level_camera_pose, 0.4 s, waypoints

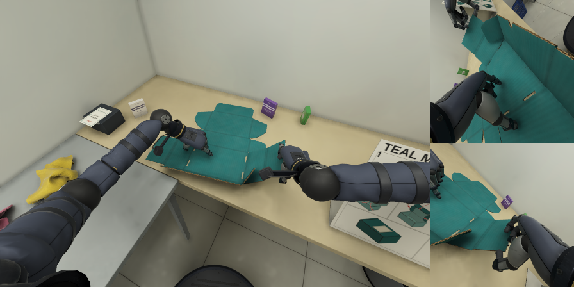R 211 491 327, 2 97 23, 10 -23 97, 29, tips 16 17 107, 16 77 108, 6 44 74, -10 40 66, -21 39 60. L -68 588 470, 9 95 29, -97 1 26, 67, tips 17 10 123, 15 -99 125, 6 -44 74, -10 -40 66, -21 -39 60. Base. Head 6 49. Camera 603, 0 75 66, 100 0 0
R553623332502597523510477597029t500500500i500500500m500500500r500500500l500500500 L483647367509595529403501526067t500500500i500500500m500500500r500500500l500500500 B500500500 E500500

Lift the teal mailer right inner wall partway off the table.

R545617335501597526504474597027t499501499 L482652367508596526404500528051t502497501i507508502 E499499
